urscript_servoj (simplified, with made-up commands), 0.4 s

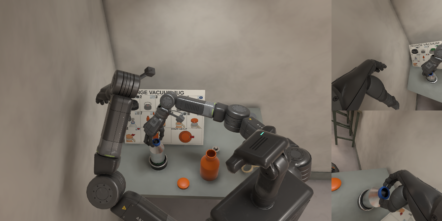R joints 74 16 -69 51 100 -74 -61, 574 -46 186, -2 0 -100, 2 100 0, 36, tips 15 19 124, 24 70 126, 6 70 126, -10 43 56, -22 42 51. L joints 112 22 -56 74 67 -112 43, 512 136 603, 0 0 -100, -100 0 0, 96, tips 15 12 123, 21 -106 124, 4 -106 125, -13 -107 122, -28 -104 102. Torso joints 373. Base. Camera -180 473 1418, 53 -41 -74, -65 -76 -4
right: servoj([1.2993, 0.2757, -1.2037, 0.8900, 1.7450, -1.2948, -1.0603])
right: rq_move(159)
right: set_thumb([0.015, 0.019, 0.124])
right: set_index([0.024, 0.070, 0.126])
right: set_middle([0.006, 0.070, 0.126])
right: set_ring([-0.010, 0.043, 0.056])
right: set_little([-0.022, 0.042, 0.051])
left: servoj([1.9589, 0.3830, -0.9736, 1.2875, 1.1706, -1.9586, 0.7509])
left: rq_move(0)
left: set_thumb([0.015, 0.012, 0.123])
left: set_index([0.021, -0.106, 0.124])
left: set_middle([0.004, -0.106, 0.125])
left: set_ring([-0.013, -0.107, 0.122])
left: set_little([-0.028, -0.104, 0.102])
set_torso([0.373])
set_base([0.000, 0.000, 0.0000])

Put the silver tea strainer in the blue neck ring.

right: servoj([1.3109, 0.4220, -1.1640, 1.0928, 1.7534, -1.3606, -0.9921])
right: rq_move(114)
right: set_thumb([0.015, 0.013, 0.124])
right: set_index([0.024, 0.080, 0.126])
right: set_middle([0.006, 0.081, 0.126])
right: set_ring([-0.010, 0.040, 0.060])
right: set_little([-0.022, 0.041, 0.054])
left: servoj([1.9596, 0.3817, -0.9737, 1.2883, 1.1707, -1.9595, 0.7526])
set_base([0.000, 0.000, 0.0004])
